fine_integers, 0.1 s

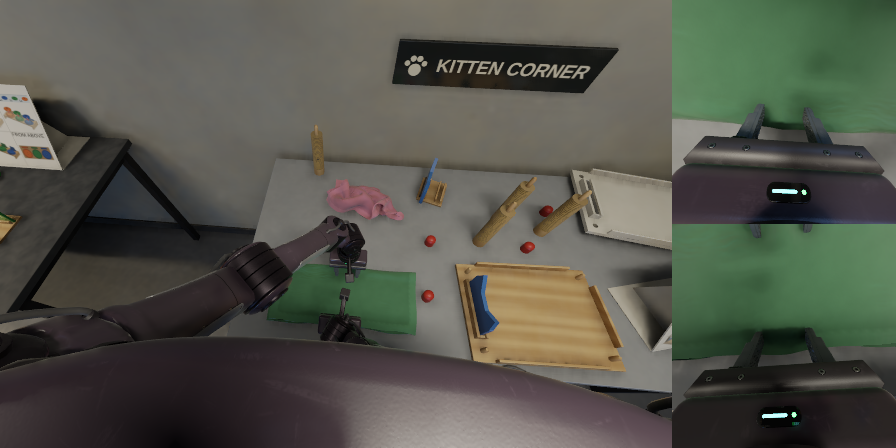R 311 11 21, 37 0 -93, 0 -100 0, 60. L 461 3 19, -8 0 -100, 0 100 0, 55. Base. Camera 122 6 879, 52 5 -85, 10 -100 0
31131,1132,2137,30810,26,5988,5985,46146,270,1948,-16,-30567,-2,5530,0,0,0

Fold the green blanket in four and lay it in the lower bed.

31132,1061,1975,30796,67,5959,5178,46064,313,1796,7,-30566,16,5115,6,-3,2
